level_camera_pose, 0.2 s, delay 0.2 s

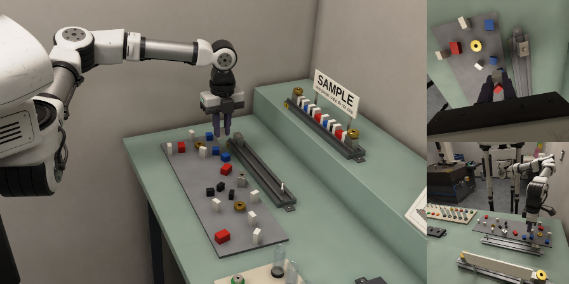R 31 657 1139, 1 100 0, 93 -1 37, 19. Base. Camera 751, 1 52 85, 100 -1 0
R508664535501600500593499537019 B500500500

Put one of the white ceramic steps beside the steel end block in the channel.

R522666543501600501593499538011
